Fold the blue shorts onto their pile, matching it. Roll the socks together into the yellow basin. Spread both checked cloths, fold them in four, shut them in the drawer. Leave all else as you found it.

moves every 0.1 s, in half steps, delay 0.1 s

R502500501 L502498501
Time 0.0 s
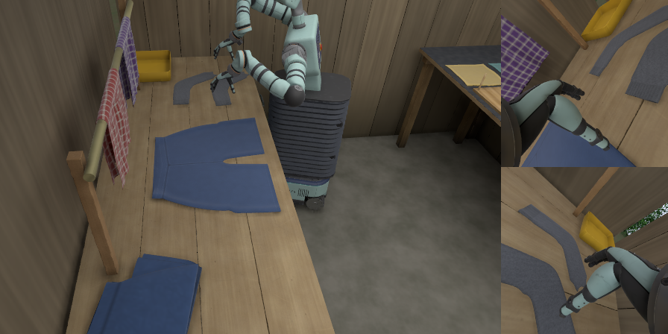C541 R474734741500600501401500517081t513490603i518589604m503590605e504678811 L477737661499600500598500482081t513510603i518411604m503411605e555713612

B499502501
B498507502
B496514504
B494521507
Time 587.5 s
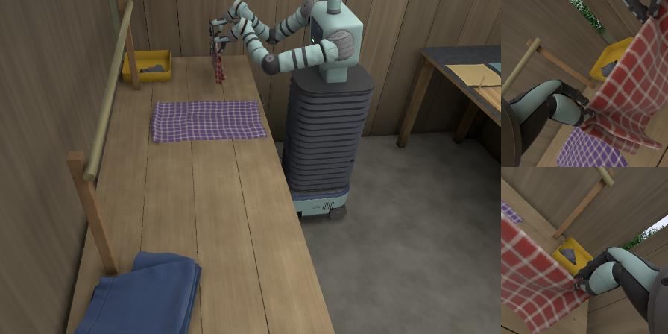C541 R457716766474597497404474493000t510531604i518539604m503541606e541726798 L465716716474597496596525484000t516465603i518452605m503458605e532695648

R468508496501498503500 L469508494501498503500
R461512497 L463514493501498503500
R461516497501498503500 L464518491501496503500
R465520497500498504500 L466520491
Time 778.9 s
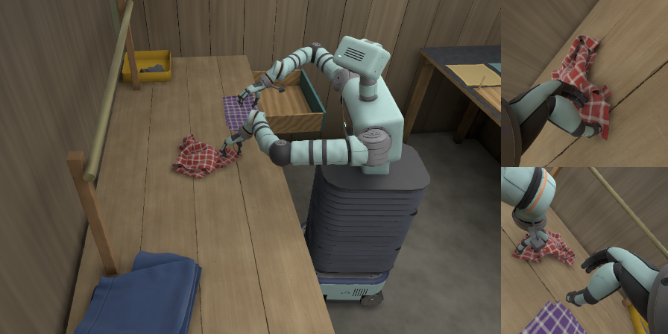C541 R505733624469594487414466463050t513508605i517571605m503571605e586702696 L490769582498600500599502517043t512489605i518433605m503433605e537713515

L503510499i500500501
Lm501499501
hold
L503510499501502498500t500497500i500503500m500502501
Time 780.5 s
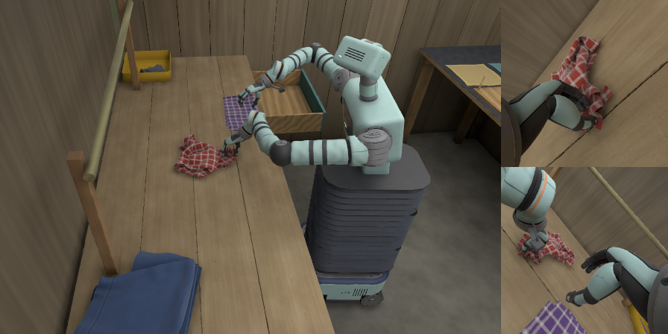C541 R506733624469594487414466463050t513508605i517571605m503571605e586702696 L490769582498600500599502516019t513475605i518442606m503445605e537713515

Lt500495500i500506500m500505500
Lt500495500i500501500m500505500
Lt500495500m500505500
Lt500495500m500505500
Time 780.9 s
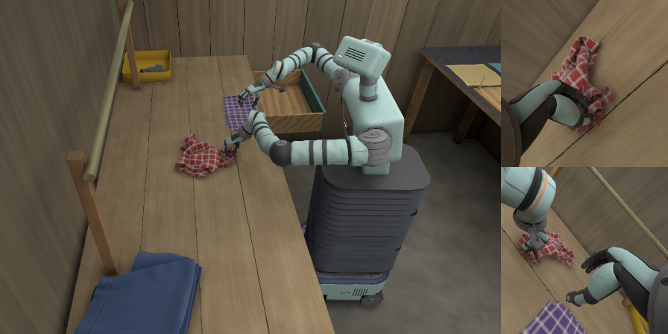C541 R506733624469594487414466463050t513508605i517571605m503571605e586702696 L490769582498600500599502516010t513470605i518445606m503449605e537713515

Lt500494500m501500500
Lt500493500m500499500
Lt500492499
Lt500489497i500505499m500502500
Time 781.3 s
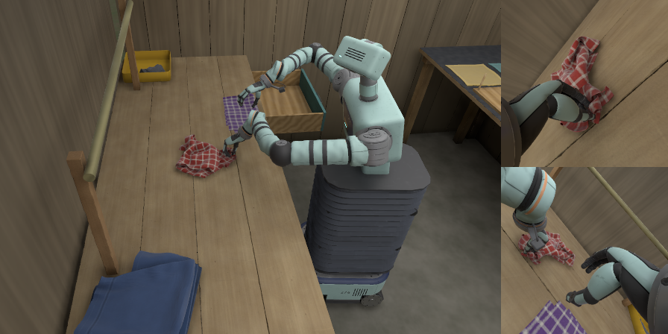C541 R506733624469594487414466463050t513508605i517571605m503571605e586702696 L490769582498600500599502516006t513465606i518444605m503449605e537713515

Lt502475489i499516495m501509497
Lt505464479i499524490m501514494
Lt506464477i499525489m501514494
hold
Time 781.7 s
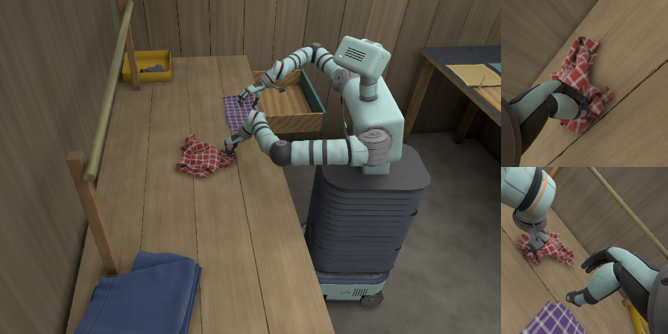C541 R506733624469594487414466463050t513508605i517571605m503571605e586702696 L490769582498600500599502516000t513457603i519448605m505455604e537713515

hold
L502510501
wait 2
L504510502
L503510504
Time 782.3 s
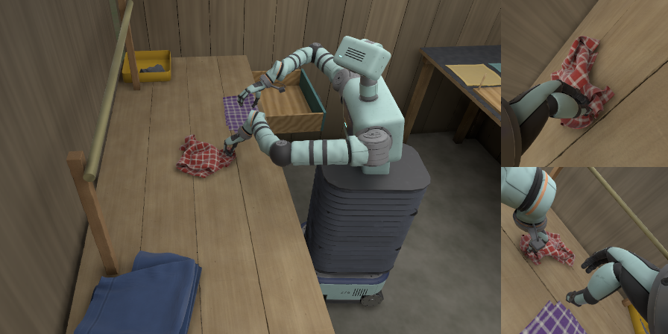C541 R506733624469594487414466463050t513508605i517571605m503571605e586702696 L490769582499600500599501516000t514457603i519448605m506455604e537713515

hold
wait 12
L502504501
L502496501500500500500
L503484499499500502500
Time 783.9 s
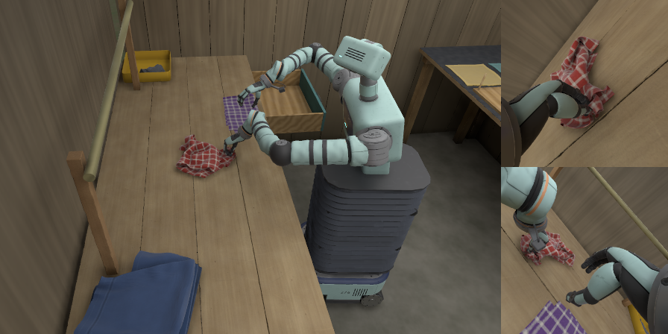C541 R505733624469594487414466463050t513508605i517571605m503571605e586702696 L490769582499600500599501516000t514457603i519449605m506456604e537713515

L504474497
L504468497500500504500
L505468496499500506500
L506470497498502508500
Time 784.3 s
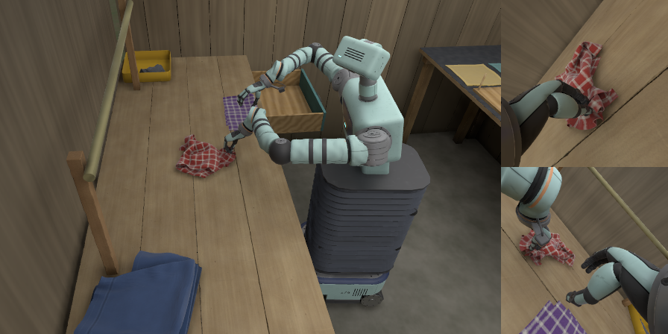C541 R505733624469594487414466463050t513508605i517571605m503571605e586702696 L490763582496600499599504516000t514457603i519449605m506456604e536710514

L506470497500502509500
L508470493500502509500
L509470491500502509500
L511470492498504508500
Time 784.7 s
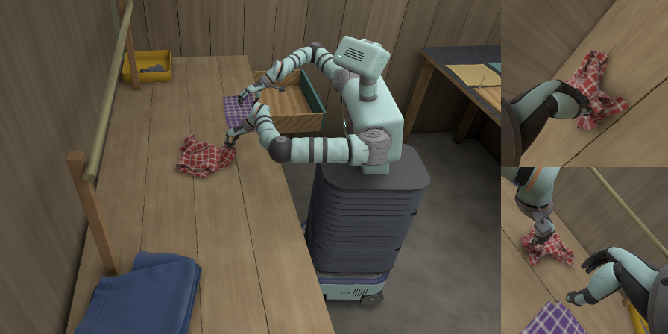C541 R505733624469594486414466463050t513508605i517571605m503571605e586702696 L491756581489599499598511514000t514457603i519449605m506456604e535706512

L512470491497504510500
L512472491500502509500
L513474489500502509500
L512478491499502506500
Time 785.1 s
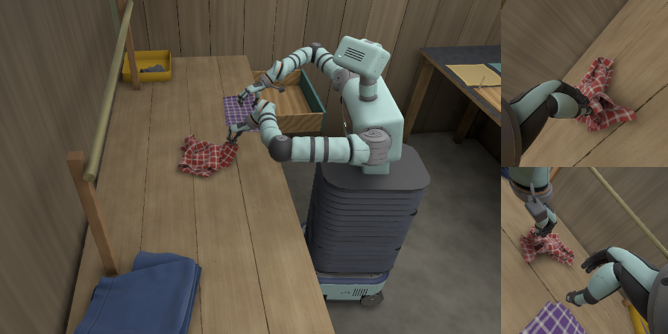C541 R505733624469594486414466463050t513508605i517571605m503571605e586702696 L493750579483598498598517512000t514457603i519449605m506456604e535703508

L508484493498502504500
L505490496498500504500
L504496497499500502500
L503500499
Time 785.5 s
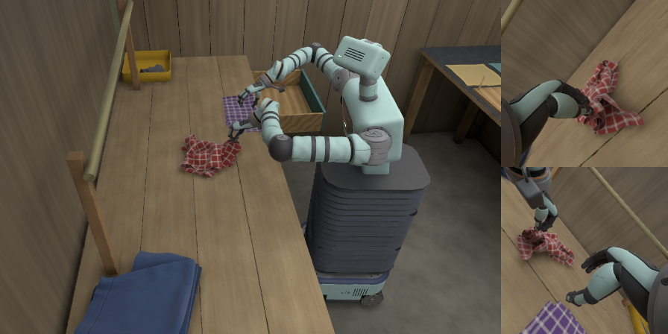C541 R505733624469594487414466463050t513508605i517571605m503571605e586702696 L494747578479598497597521511000t514457603i519449605m506456604e535702507

hold
hold
L505490496501502503500
L508480490
L511468483500504504500e500476479
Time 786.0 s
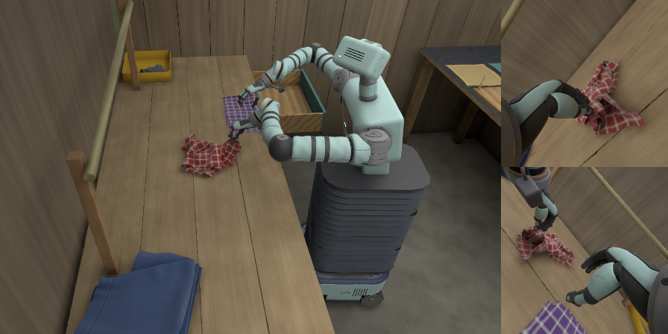C541 R505733624469594486414466463050t513508605i517571605m503571605e586702696 L494746578478598498597522510000t514457603i519449605m506456604e535701506

L513460480501506507500e501470473
L516456479501508507500
L515458476499508506500
L516460475498508508500
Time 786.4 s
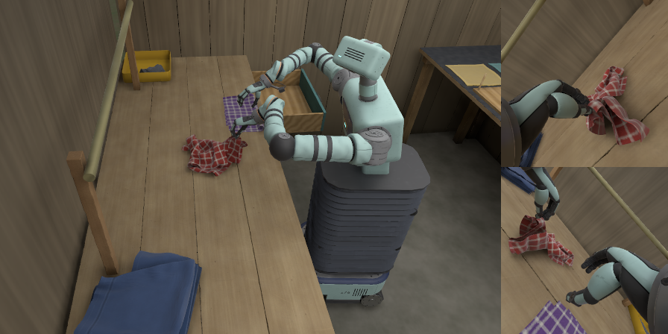C541 R505733624469594486414466463050t513508605i517571605m503571605e586702696 L497737574474597499596526505000t514457603i519448605m506456604e535694499

L515462474498508508500
L515462472501508507500
L515462472502508505500
L515464469499510506500
